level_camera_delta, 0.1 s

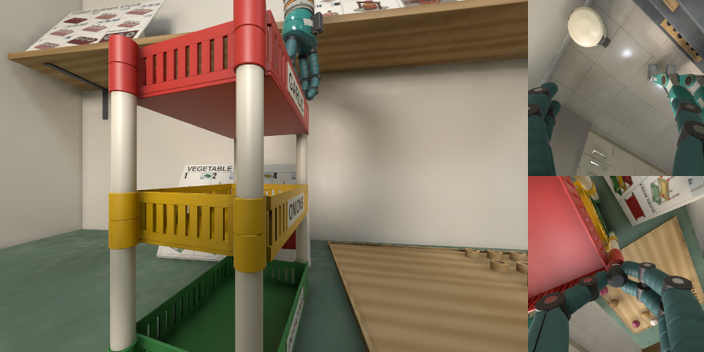R 76 -168 404, 4 100 3, 64 -5 77, 12, tips 0 -16 144, 12 14 146, -12 12 146. L -522 -29 -214, 0 100 0, 89 0 45, 126, tips 0 75 145, 12 -74 147, -12 -74 147. Base. Head -27 0. Camera 1087, 0 0 100, 100 0 0

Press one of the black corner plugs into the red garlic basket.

R500512501498500501488t500524488i500478490m500482492 L500500500 B500500500
